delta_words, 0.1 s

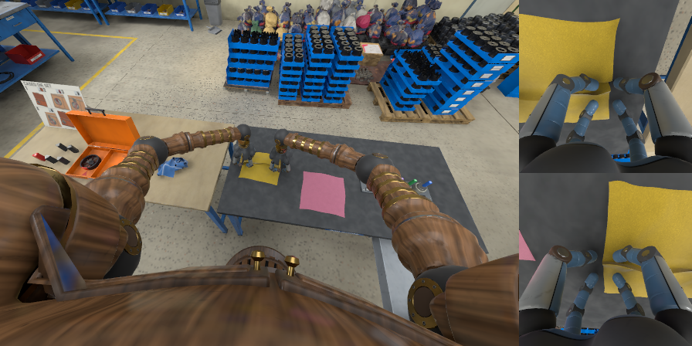R 131 923 590, 7 100 5, -59 0 81, 49, tips 0 -35 179, 34 -2 178, 0 34 179, -34 0 179. L -94 924 630, -5 100 7, -81 0 -59, 49, tips 0 34 179, 31 0 177, 0 -35 179, -34 0 179. Base. Camera 1743, 0 86 50, 100 0 0

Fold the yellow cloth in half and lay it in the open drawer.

R down 1 away 1 tipaway 0 close 3t500503500i499503501m500497500r503500500 L down 1 close 3t500496500i502499503m500503500r504500500 B500500500
